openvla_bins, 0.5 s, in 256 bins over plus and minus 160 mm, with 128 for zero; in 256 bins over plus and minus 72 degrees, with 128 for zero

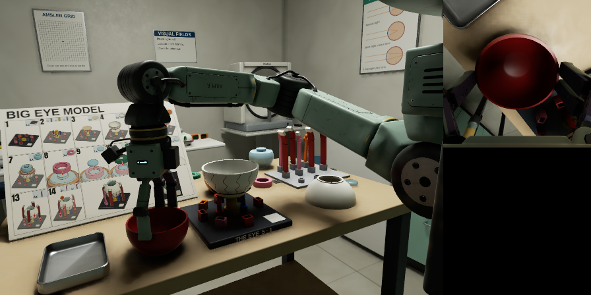R -119 133 507, 4 98 20, 8 -20 98, 111. Base. Camera 282, -4 -98 -20

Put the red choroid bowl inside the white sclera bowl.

129 115 126 128 128 128 212 128 128 128
